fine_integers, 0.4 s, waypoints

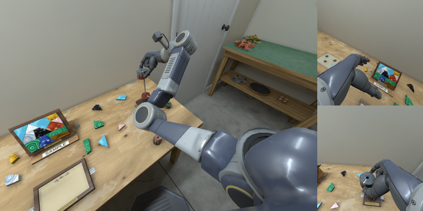R 611 -141 1077, 0 61 -80, 100 7 6, 29, tips 15 16 124, 16 75 125, 6 45 63, -10 43 56, -22 42 51. L 361 422 1086, 66 -38 -64, -50 -87 0, 96, tips 15 12 123, 21 -106 124, 4 -106 125, -13 -107 122, -28 -104 102. Base. Head -21 48. Camera 107 -27 1395, 62 -24 -74, -36 -93 0
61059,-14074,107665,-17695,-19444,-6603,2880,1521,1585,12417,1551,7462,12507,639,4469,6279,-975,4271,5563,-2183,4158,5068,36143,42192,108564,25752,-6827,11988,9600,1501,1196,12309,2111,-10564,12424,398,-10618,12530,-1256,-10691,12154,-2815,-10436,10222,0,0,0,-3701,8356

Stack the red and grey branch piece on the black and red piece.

63914,-14998,107722,-12718,-22717,-5099,1402,1746,3600,12019,1765,5472,12018,640,4475,6277,-984,4252,5576,-2131,4112,5106,36138,42165,108580,25764,-6835,11982,9600,1499,1195,12310,2112,-10562,12425,398,-10616,12531,-1257,-10691,12153,-2816,-10435,10223,-6,-11,0,-3698,8354
